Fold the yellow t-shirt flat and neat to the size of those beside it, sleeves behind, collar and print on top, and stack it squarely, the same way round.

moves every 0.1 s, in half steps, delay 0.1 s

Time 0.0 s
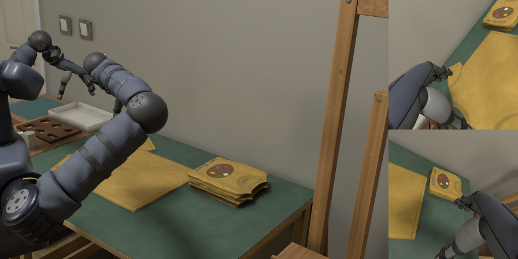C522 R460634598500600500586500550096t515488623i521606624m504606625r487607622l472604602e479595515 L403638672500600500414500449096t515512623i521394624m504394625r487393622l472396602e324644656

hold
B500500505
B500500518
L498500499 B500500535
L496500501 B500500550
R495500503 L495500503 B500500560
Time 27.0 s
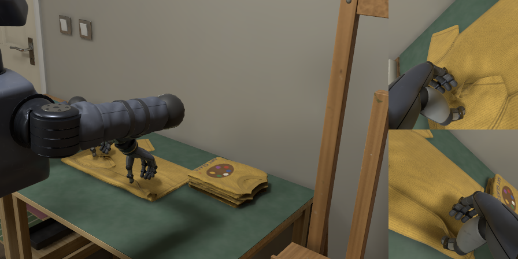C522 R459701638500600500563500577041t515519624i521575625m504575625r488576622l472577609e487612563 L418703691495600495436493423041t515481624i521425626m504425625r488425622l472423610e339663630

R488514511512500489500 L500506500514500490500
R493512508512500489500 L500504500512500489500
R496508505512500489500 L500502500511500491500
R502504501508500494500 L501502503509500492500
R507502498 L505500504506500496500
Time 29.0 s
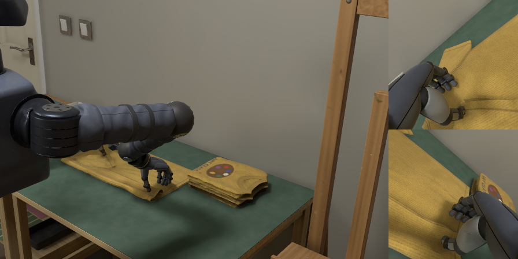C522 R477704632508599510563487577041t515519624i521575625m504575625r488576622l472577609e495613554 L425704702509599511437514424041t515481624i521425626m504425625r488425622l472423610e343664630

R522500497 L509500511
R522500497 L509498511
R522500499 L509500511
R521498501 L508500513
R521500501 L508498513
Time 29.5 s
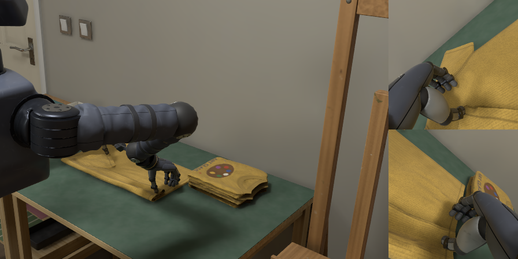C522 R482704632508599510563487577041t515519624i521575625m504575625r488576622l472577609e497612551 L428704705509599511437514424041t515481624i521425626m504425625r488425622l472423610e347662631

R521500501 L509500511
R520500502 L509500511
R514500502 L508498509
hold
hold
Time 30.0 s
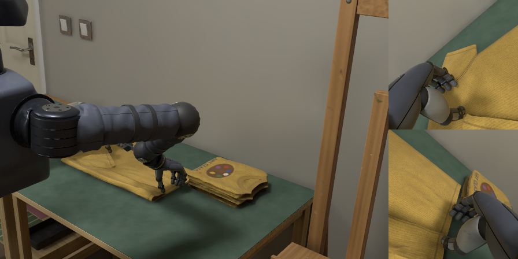C522 R487704632508599510563487577041t515519624i521575625m504575625r488576622l472577609e498612550 L430704708509599511437514424041t515481624i521425626m504425625r488425622l472423610e350661633

hold
hold
R500490500t500501500r500495500l500496500 L499490502t500498500i500501500r500503500l500502500
R500482500499500502500t501508499i500496499m500498499r500494500l500494500 L499480504t500492499i500505500m500502500
R500474500t500503500i500497500m500497500r500498500l500499500 L500470506t500498500i500503500
R499468502497502503500t500508499i500495500m500497500r500497500l500497500 L501466509t500491498i500505499m500503499
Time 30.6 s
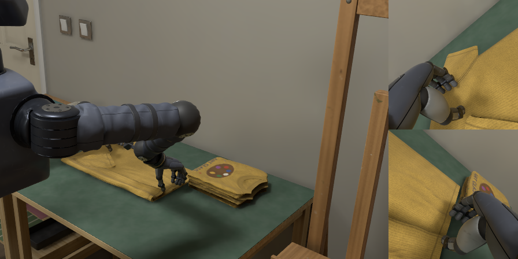C522 R487702632508599510563488577036t515523624i521573625m504574625r488571622l472573609e499610550 L430701709509599511437514424035t515477624i521428626m504426625r488427622l472425610e349660634

R501464503494502504500t499498501i500500501r500502500l500502500 L501462511t500502500i500499500m500501500
R501462503494500504500i500501500 L501462515i500499500
R501460504494500504500 L503460518
R502460507494500504500e499462504 L502460520e506488508
R503460509495500503500 L503462524e510474520
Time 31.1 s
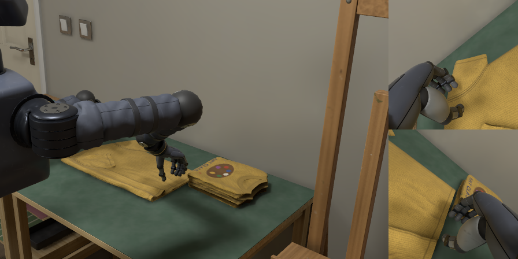C522 R487690633503600505564494577035t515522625i521572625m504572625r488573622l472574609e499601550 L430690714509599511437514424035t515478624i521428625m504428625r488428622l472425610e351656637

R504462512495500503500 L504466525
R506466515497500503500 L504468527
R506470513497500503500 L504474525
R505476510497500503500 L506476521
R503480509 L505484516
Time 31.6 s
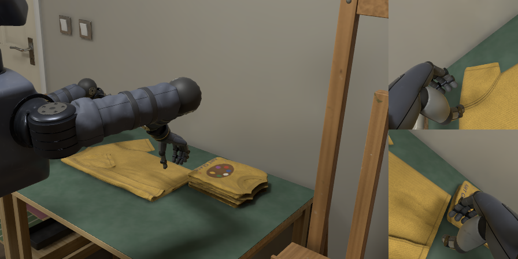C522 R488682636501600501564499577035t515522625i521572625m504572625r488573622l472574609e499595551 L431682720509599511437514424035t515478624i521428625m504428625r488428622l472425610e355649642

L501492509
R501496503
R500500500
L500500500
R498502499499500502500
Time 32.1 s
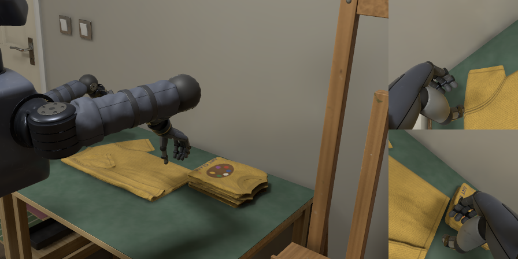C522 R489680637500600501564499577035t515522625i521572625m504572625r488573622l472574609e498594551 L432681722509599511437514424035t515478624i521428625m504428625r488428622l472425610e356648643

hold
R491504501500504506500
R480508502503510516500
R472510503504514525500e499508504
R465510505504520531500e499508502
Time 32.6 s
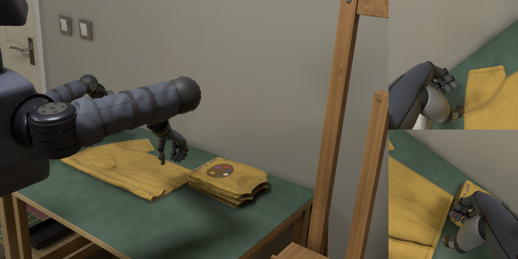C522 R483682638486599503570507571035t515522625i521572625m504572625r488573622l472574609e498595551 L432681722509599511437514424035t515478624i521428625m504428625r488428622l472425610e356648643

R455512508506526540500e499514504
R446512512505532548500e499518502
R440510516505536554500e499520504 Le500502500
R434504520506542559500e499524502
R431500524503550566500e498524506
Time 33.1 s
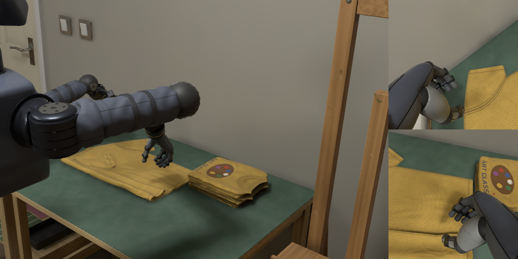C522 R465684643444580521578543545035t515522625i521572625m504572625r488573622l472574609e498601552 L432681722509599511437514424035t515478624i521428625m504428625r488428622l472425610e356648642

R432490528503556573500e496524505
R434484533500560578500e497530503
R443476540495566585500e498536499
R450472542491570590500e495538503
R463466547488574593500e496534501
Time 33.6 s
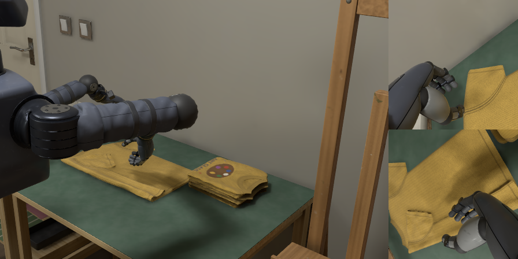C522 R448676655427526563536593503035t515522625i521572625m504572625r488573622l472574609e497609553 L432680722509599511437514424035t515478624i521428625m504428625r488428622l472425610e356648642

R475466549485576596500e494538500
R490466549482576599500e494542500
R507458555483578604500e492538499
R520452559485580609500e491536501
R539436568492582613500
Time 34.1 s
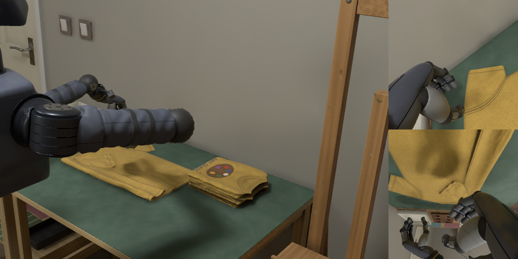C522 R451663672487492599437578498035t515522625i521572625m504572625r488573622l472574609e494619554 L432681722509599511437514424035t515478624i521428625m504428625r488428622l472425610e356648642

R559424570498586613500
R577424559502586608500
R587438542505582601500e482528509
R589462523502580595500e479536506
R585488505497576592500e480530508
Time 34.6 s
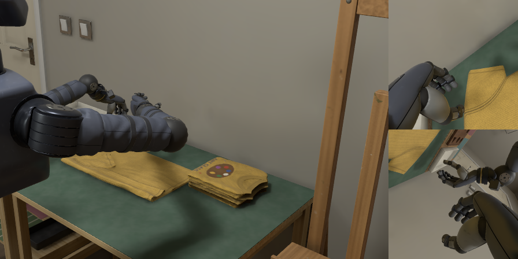C522 R476649684561520577422497563035t515522625i521572625m504572625r488573622l472574609e490626556 L432680722509599511437514424035t515478624i521428625m504428625r488428622l472425610e356648643

R575510489494572589500e482524509
R560528478491568585500e481524506
R542542468488562582500e483520507
R526550460484558579500e485516506
R515554454484556575500e485518506
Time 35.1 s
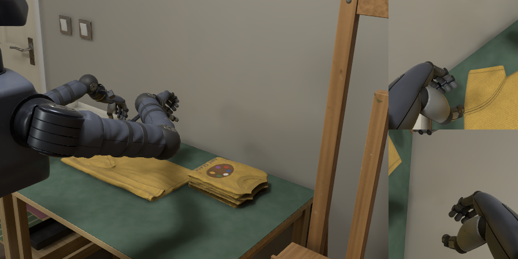C522 R489661674555578531490470595035t515522625i521572625m504572625r488573622l472574609e485632558 L432681722509599511437514424035t515478624i521428625m504428625r488428622l472425610e356648643

R511556453483556570500e484520503
R511556453485556565500e487518502
R513548456490554556500e490516499
R513542462492548544500e493514496
R513534468493540534500
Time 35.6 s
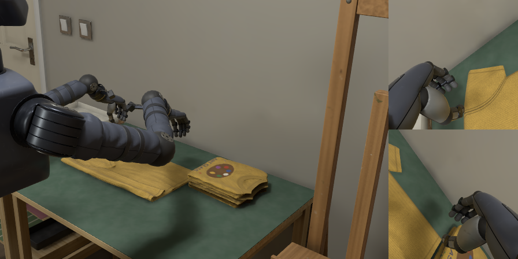C522 R491675662517598505545488589035t515522625i521572625m504572625r488573622l472574609e482637558 L432681722509599511437514424035t515478624i521428625m504428625r488428622l472425610e356648642

R511528474496532526500
R508520482498524520500
R506514487498518512500
R503508492498510506500
R501502496
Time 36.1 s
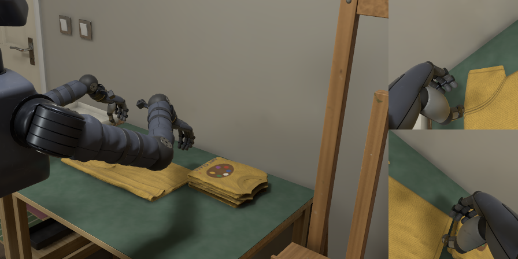C522 R492681657500600500564500577035t515522625i521572625m504572625r488573622l472574609e481639557 L432681722509599511437514424035t515478624i521428625m504428625r488428622l472425610e356648643

hold
R500500500500500500500
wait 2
R499498497 L501500498
R499498496 L501500496 B501500501
R500500494 L499500496 B503500502
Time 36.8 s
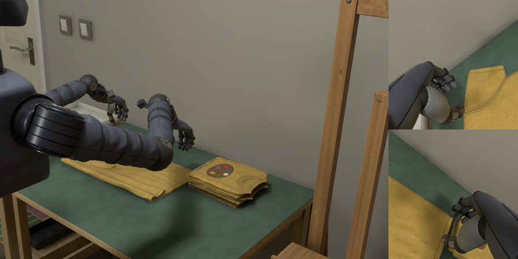C522 R492680657500600500564500577035t515522625i521572625m504572625r488573622l472574609e482639557 L432681721509599511437514424035t515478624i521428625m504428625r488428622l472425610e356648643

R498500493 L497500495 B504500502
R499502491 L498500493 B504500503
R497500489500502500500 L499498489 B505500504
R494498485 L498498487 B507500505
R495500484 L498500487500502500500 B508500505
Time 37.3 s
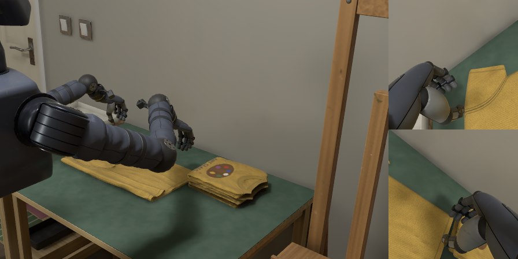C522 R491680658500600500563500577035t515522625i521572625m504572625r488573622l472574609e484641558 L431680722509599511438514423035t515478624i521428625m504428625r488428622l472425610e354650644

R498502480 L501502485 B508500505
R499500477500502500500 L504500482498502499500 B509500506
R498498474500504500500 L503500478 B510500507
R496500473 L501500477500502500500 B511500507
R496502473497502501500 L501500477499504502500 B512500507
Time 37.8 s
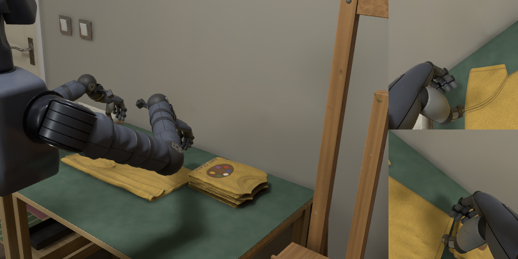C522 R491680658500600500563499578035t515522625i521572625m504572625r488573622l472574609e490644559 L430680722509599511438514423035t515478624i521428625m504428625r488428622l472425610e353652645

R497500470 L504500476499504502500 B512500508
R498500468500504500500e517506474 L506500475500504500500 B513500509
R497500465 L505500472 B514500509
R497500465500504500500 L506500470500502500500 B515500509
R499500464 L506500470500504500500 B515500509
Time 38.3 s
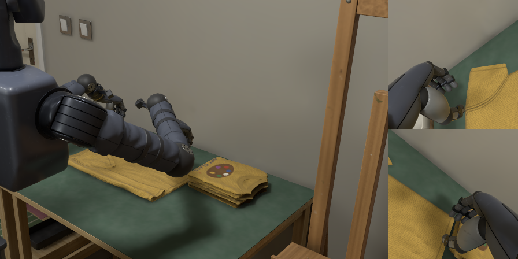C522 R491680658500600500563500578035t515522625i521572625m504572625r488573622l472574609e497646562 L430681722508599511438514423035t515478624i521428625m504428625r488428622l472425610e351655648

R498500461500504500500 L506500470500504500500 B515500510
R497500459 L504500468500504500500 B515500510
R497500459500504500500 L504498468500504500500 B516500510
R497500459497504501500 L507500466500504500500 B517500511
R499500460497504501500 L509502467498504499500 B517500511
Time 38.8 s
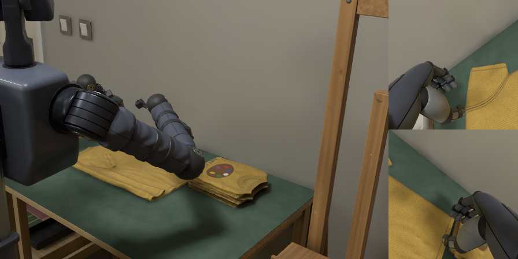C522 R491680658500600500563500578035t515522625i521572625m504572625r488573622l472574609e505649565 L429680722508599511438514423035t515478624i521428625m504428625r488428622l472425610e349658651

R499502460500504500500 L509502467498504499500 B517500511
R497500457500504500500 L507500466500506500500 B517500511
R498498455500504500500 L508498465 B517500511
R500498456500504500500e514500469 L508500465500504500500 B517500511
R500500456498504499500e514498469 L509500465500506500500 B516500511
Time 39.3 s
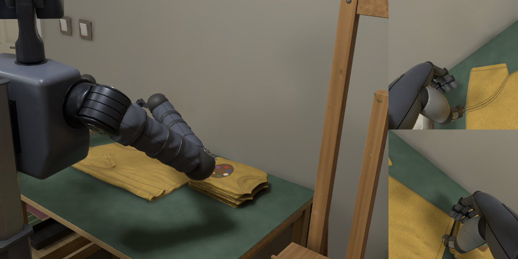C522 R491680659500600501563499578035t515522625i521572625m504572625r488573622l472574609e512651569 L430681722509599511438514423035t515478624i521428625m504428625r488428622l472425610e348661654

R499502458498504499500e512502470 L509500467 B516500511
R497500457500504500500 L507500466500504500500 B517500511
R497500457500504500500 L509498467498504499500 B517500511
R501500460499504502500 L510500470497504501500 B516500510
R501500460499506502500 L511502468500506500500 B515500510
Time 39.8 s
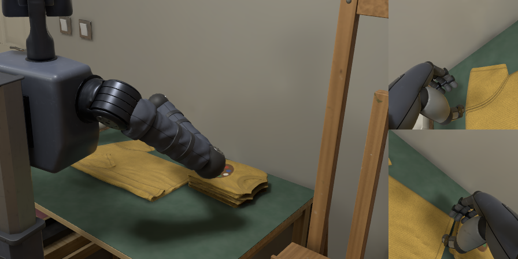C522 R491681658500600500563500578035t515522625i521572625m504572625r488573622l472574609e519652573 L430681722508599511438514423035t515478624i521428625m504428625r488428622l472425610e347663657

R499500460 L509500467 B515500510
R496500461498504499500 L506498468500504500500 B515500509
R500500462498504499500 L508500471 B514500509
R501500466500504500500 L508500475500504500500 B513500509
R501500466 L508498475500504500500 B513500508
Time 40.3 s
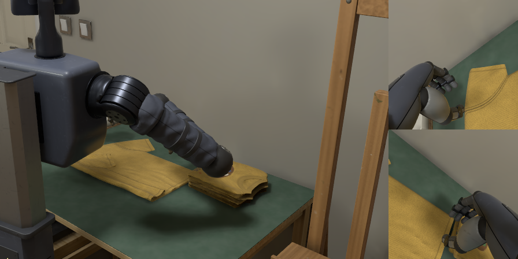C522 R492681658500600500563500577035t515522625i521572625m504572625r488573622l472574609e525653577 L430681722509599511438514423035t515478624i521428625m504428625r488428622l472425610e347665660

R500498468500504500500 L508500475500504500500 B512500507
R500500468 L510500476500504500500 B511500507
R501500473500502500500 L508500477 B510500507
R500500475498502499500 L507500479500504500500 B510500506
R500500475498504499500e508494488 L506500481 B509500506
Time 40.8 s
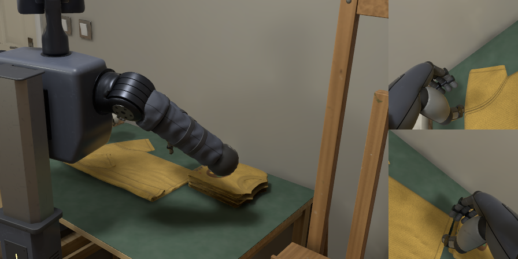C522 R492681658500600500563500577035t515522625i521572625m504572625r488573622l472574609e529653580 L431681722509599511437514423035t515478624i521428625m504428625r488428622l472425610e347666662

R501500479 L505500485500502500500 B508500505
R502500482500502500500 L507500485500502500500 B507500504
R502500482500502500500 L506498487 B506500503
R501500485 L506498489498502499500 B505500503
R499500489500502500500 L503500491 B504500503
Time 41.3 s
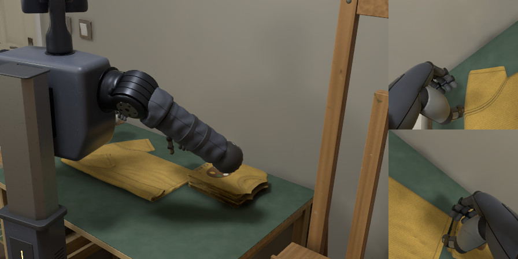C522 R493681658500600500564500577035t515522625i521572625m504572625r488573622l472574609e532652581 L432680722509599511437514424035t515478624i521428625m504428625r488428622l472425610e347667663

R501498492 L502500494500502500500
R503498492 L503500497 B501500501
L503498497
R501500496500502500500 L505500497
hold
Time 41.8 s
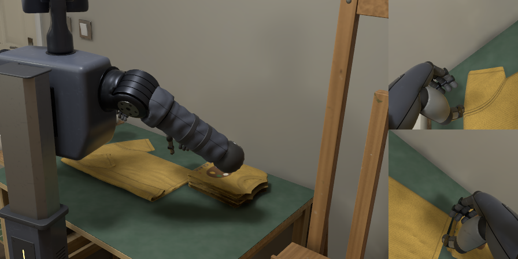C522 R493680657500600500564500577035t515522625i521572625m504572625r488573622l472574609e532652581 L433680722509599511437514424035t515478624i521428625m504428625r488428622l472425610e348667664

R500500500
hold
hold
R503504503 L507502504
R508506509 L516504509497500501500
R510510514 L523506514497500503500
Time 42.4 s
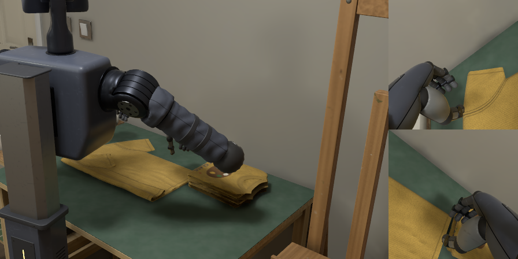C522 R494681658500600500565500576035t515522625i521572625m504572625r488573622l472574609e532652581 L435681723508599510437513424035t515478624i521428625m504428625r488428622l472425610e350667665

R510512516 L527506515
R511514518 L528510516497500503500
R511516518 L530512518497500503500
R513520519 L530514518497500503500
R513522519 L532516519495500503500
